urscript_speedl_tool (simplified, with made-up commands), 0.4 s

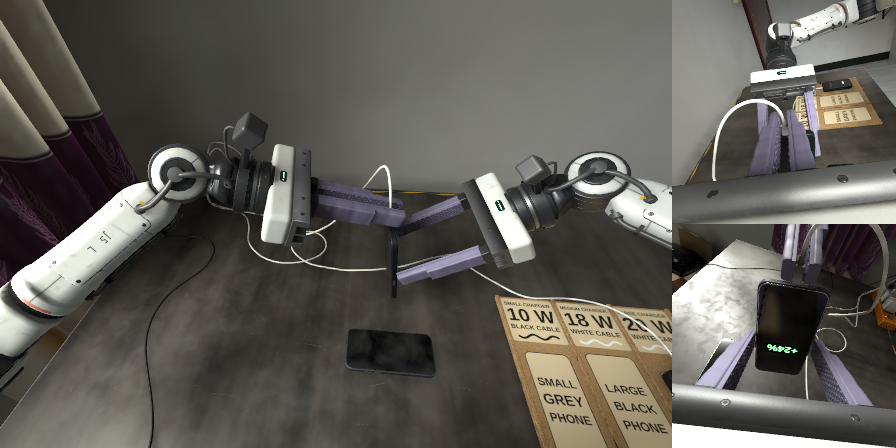R 104 372 321, -84 54 2, -4 -10 99, 76. L 76 279 311, 95 29 7, 5 9 -99, 10. Base. Head 5 44. Camera 526, 0 69 72, 100 0 0

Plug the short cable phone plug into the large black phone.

right: speedl(in_tool([0.000, 0.000, 0.000, 0.00, 0.00, 0.00]), a=5)
right: rq_move(123)
left: speedl(in_tool([0.009, 0.001, -0.003, 0.00, 0.00, 0.00]), a=5)
left: rq_move(196)
set_base([0.000, 0.000, 0.000])
set_head([0.00, 0.00])
